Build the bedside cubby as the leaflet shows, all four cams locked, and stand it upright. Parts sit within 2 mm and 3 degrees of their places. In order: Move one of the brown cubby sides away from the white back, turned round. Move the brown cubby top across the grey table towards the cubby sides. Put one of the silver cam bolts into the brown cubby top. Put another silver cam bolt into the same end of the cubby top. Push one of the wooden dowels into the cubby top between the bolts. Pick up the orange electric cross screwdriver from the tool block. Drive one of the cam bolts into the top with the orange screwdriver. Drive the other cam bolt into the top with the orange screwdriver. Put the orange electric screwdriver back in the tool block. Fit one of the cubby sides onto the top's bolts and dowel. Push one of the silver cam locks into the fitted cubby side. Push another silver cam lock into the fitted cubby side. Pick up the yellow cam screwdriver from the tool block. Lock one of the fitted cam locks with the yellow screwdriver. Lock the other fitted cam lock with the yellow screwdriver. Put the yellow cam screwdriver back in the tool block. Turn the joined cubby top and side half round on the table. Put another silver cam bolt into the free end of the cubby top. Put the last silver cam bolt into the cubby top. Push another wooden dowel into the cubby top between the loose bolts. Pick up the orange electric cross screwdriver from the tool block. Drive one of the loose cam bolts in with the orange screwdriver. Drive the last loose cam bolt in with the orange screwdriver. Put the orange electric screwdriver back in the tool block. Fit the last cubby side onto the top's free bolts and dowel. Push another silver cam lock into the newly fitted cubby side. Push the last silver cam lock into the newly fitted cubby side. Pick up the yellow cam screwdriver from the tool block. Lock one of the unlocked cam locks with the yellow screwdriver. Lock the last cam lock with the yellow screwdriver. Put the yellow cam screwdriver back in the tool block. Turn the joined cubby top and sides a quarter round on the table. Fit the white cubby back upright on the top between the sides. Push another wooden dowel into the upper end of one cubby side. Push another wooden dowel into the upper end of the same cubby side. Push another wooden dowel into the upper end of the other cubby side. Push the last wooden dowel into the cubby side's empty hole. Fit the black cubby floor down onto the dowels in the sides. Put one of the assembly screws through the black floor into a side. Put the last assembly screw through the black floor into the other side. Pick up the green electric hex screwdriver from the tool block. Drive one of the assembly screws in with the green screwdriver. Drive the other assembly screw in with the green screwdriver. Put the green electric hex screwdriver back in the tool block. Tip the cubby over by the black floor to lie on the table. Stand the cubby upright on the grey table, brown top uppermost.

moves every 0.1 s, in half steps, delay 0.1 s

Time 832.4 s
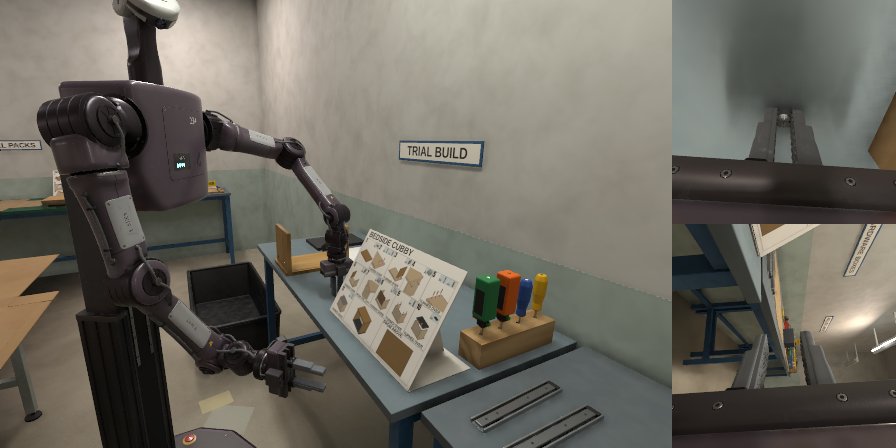C513 R492624413593500463501400501030e399563409 L499632537500600500592500539013e457507564

R495460496 L504458502
R498484497 L510446508e501468509
L525442522
R500498500 L541444536
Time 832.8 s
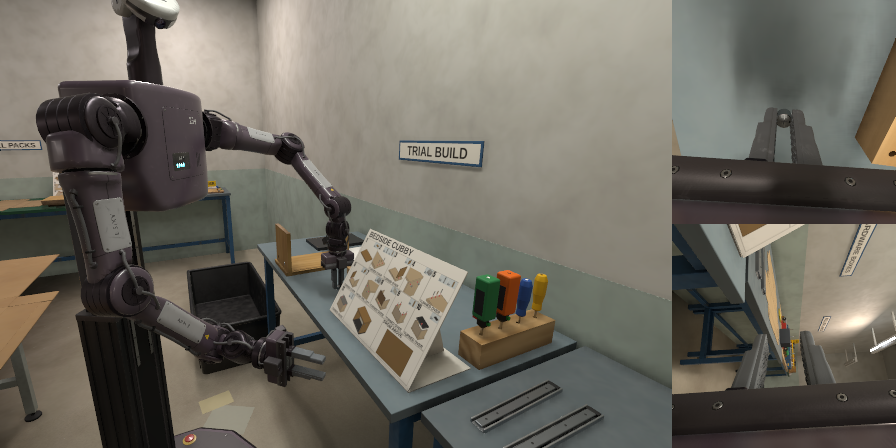C513 R491616413593501463501400501030e396563400 L501624538500600500592500539012e456502567

L549446540
L549448537
L540458529
L527470521
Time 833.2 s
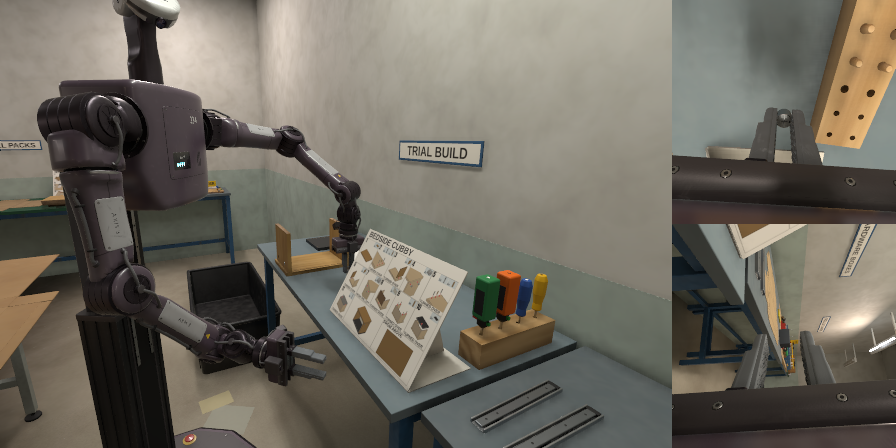C513 R492616413593500463501400501030e396563400 L511612546500600500592501539012e456497568

L511484510
hold
L497498499
hold
hold
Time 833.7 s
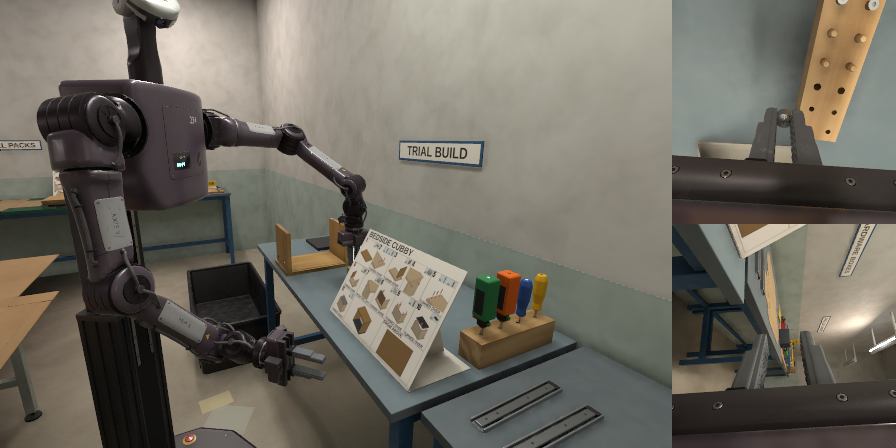C513 R491616413593500463501400501030e396563400 L515609549500600500592500539012e457495567

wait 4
B500502503
B498509511
B495519524
B492530536
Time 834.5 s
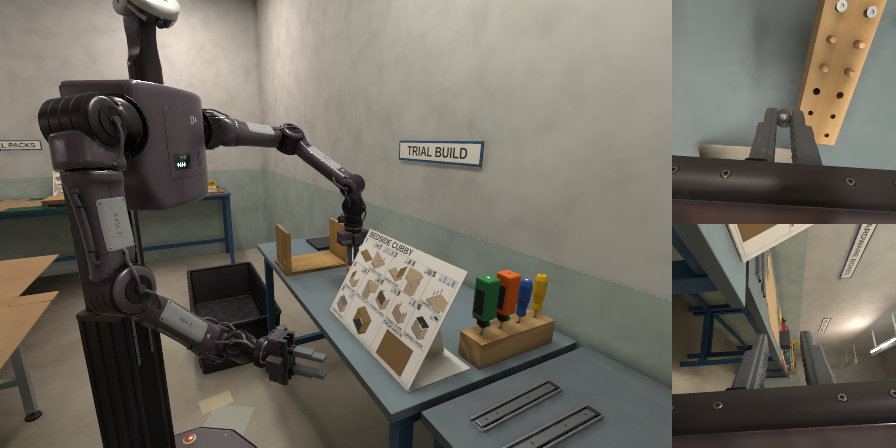C513 R492616416594501465501400501030e397563402 L514608552499600501591500541012e455495570

B489539547
B486545555
B485549561
B484553566
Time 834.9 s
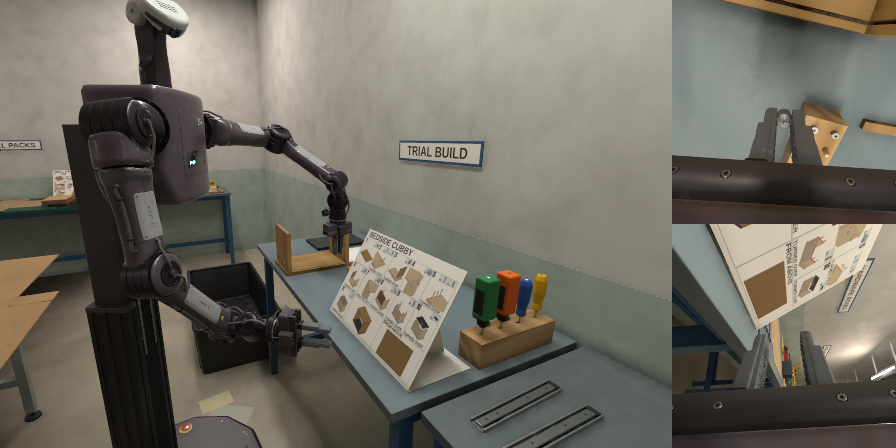C513 R495616449598500478501400501030e402563421 L498609587499600500585500553012e437495596

B484554567
B484552566
L497498497 B485549562
B486545557
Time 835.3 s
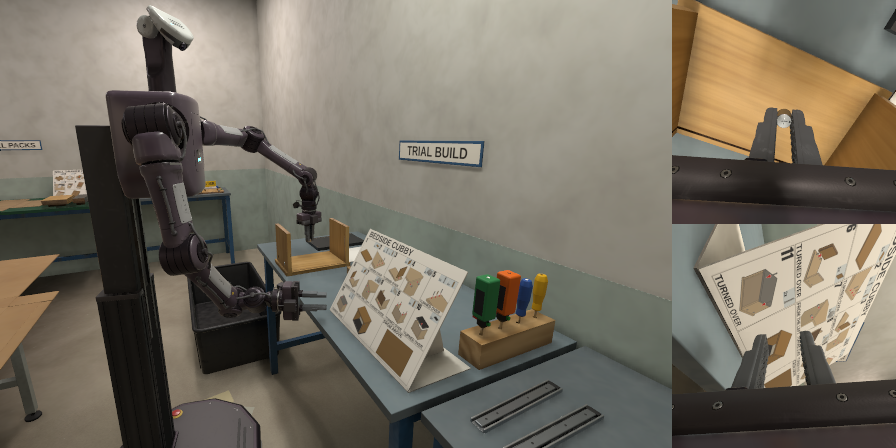C513 R490616498600500498500400502030e405563452 L465609634500600500572500569012e404495630

B488539549
B491531539
B494522527
B497512515
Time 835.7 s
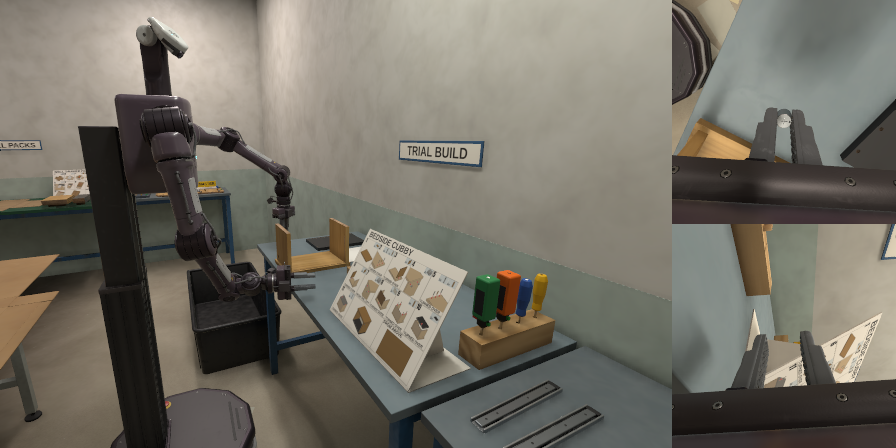C513 R480616534599500513500400502030e403563475 L434609664500600500561500579012e375495651

hold
hold
hold
hold
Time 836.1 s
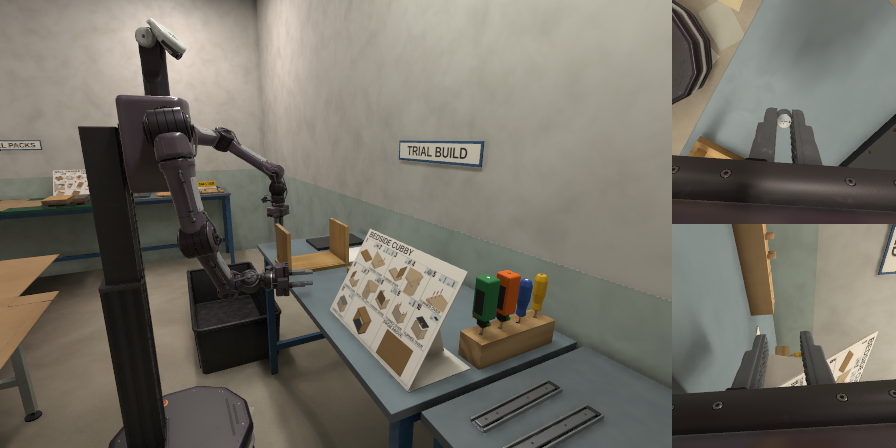C513 R478616539599500516500400501030e403563478 L429609667500600500559500581012e370495654

hold
hold
hold
hold
